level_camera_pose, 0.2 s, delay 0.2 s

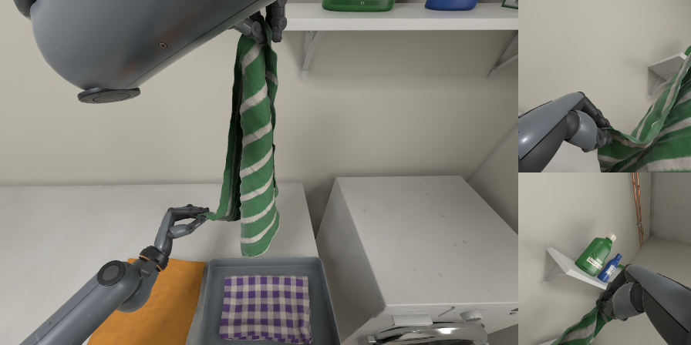R 2 72 373, 49 75 45, 56 -67 50, 0, tips 14 43 124, 24 50 125, 6 53 126, -13 47 121. L -145 484 357, 84 20 51, 44 29 -85, 0, tips 15 -40 124, 24 -52 126, 6 -50 124, -13 -48 121. Base. Head 7 43. Camera 1595, 0 68 73, 100 0 0
R501518343549575545556433550000t500500500i500500500m500500500r500500500 L464621339584520551544529415000t500500500i500500500m500500500r500500500 B500500500 E500500

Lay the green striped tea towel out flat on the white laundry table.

R502519344544573552550432554000t507531485i498481492m500488494 L458616343582528550535545418000t506470486i499519492m500508496
